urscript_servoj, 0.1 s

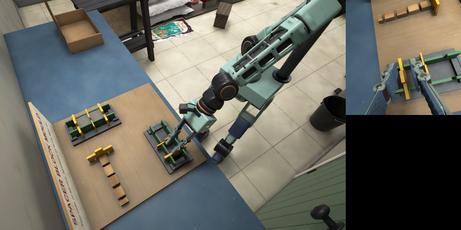R joints -65 28 -63 125 61 13 147, 563 43 130, 58 -11 -81, -19 -98 0, 28. Torso joints 306. Camera 799 233 798, -40 -36 -84, -72 69 5
servoj([-1.1361, 0.4889, -1.1068, 2.1765, 1.0576, 0.2255, 2.5611])
rq_move(203)
set_torso([0.306])

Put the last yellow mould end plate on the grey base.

servoj([-0.9380, 0.5159, -1.0158, 2.0766, 1.0822, 0.2759, 2.4721])
